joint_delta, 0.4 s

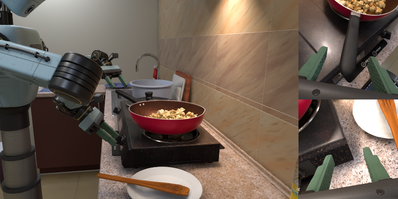R joints 82 35 -120 138 -162 97 123, 374 -152 121, 72 -10 -68, -16 -99 -2, 50. L joints 5 60 3 125 -93 66 -22, 412 272 234, 46 -61 -64, -80 -60 0, 70. Torso joints 386. Camera 370 -965 448, 15 96 -23, 99 -16 0

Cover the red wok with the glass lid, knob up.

R509228379425480617676500 L464536576494461496614510
